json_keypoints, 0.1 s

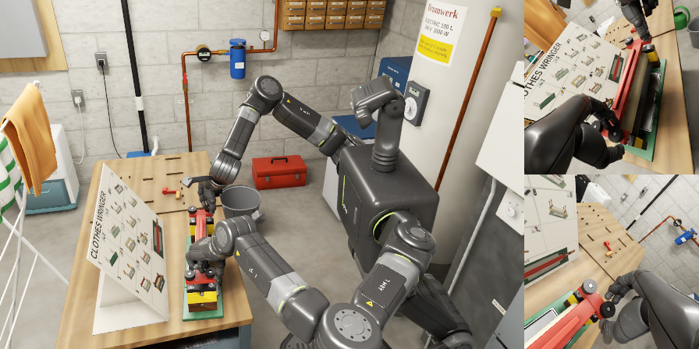R 490 -148 156, 0 0 -100, 38 -93 0, 31, tips 15 24 125, 24 69 125, 6 70 125, -10 40 62, -22 40 56. L 482 123 155, -1 0 -100, -71 70 1, 31, tips 15 -24 125, 24 -70 126, 7 -69 125, -10 -42 59, -22 -41 54. Base. Camera 443 807 881, -10 -84 -54, -99 10 3
{"right": {"points": [489.8, -147.4, 276.3, 480.0, -124.0, 156.2, 499.2, -171.1, 156.3], "thumb": [14.7, 23.7, 124.6], "index": [23.9, 69.3, 125.2], "middle": [6.3, 70.0, 125.2], "ring": [-10.1, 40.0, 61.8], "little": [-21.5, 39.6, 56.3]}, "left": {"points": [482.8, 122.5, 274.9, 463.9, 140.9, 155.1, 500.0, 105.2, 154.7], "thumb": [14.9, -23.5, 124.7], "index": [24.1, -69.7, 126.0], "middle": [6.5, -68.9, 125.1], "ring": [-9.8, -41.8, 58.6], "little": [-21.8, -40.5, 53.6]}, "base": [0.0, 0.0, 0.000]}

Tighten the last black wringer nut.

{"right": {"points": [490.9, -147.8, 276.2, 472.8, -129.9, 156.1, 508.5, -166.4, 156.2], "thumb": [14.9, 23.9, 124.7], "index": [23.8, 69.4, 125.1], "middle": [6.2, 70.4, 125.2], "ring": [-10.0, 40.0, 63.7], "little": [-20.9, 39.0, 58.4]}, "left": {"points": [482.6, 121.9, 275.6, 458.3, 131.2, 155.7, 505.5, 112.4, 155.5], "thumb": [15.0, -22.8, 124.7], "index": [24.0, -69.9, 125.9], "middle": [6.5, -68.7, 125.0], "ring": [-9.8, -41.3, 63.5], "little": [-20.8, -39.7, 57.8]}, "base": [0.1, -0.1, 0.000]}
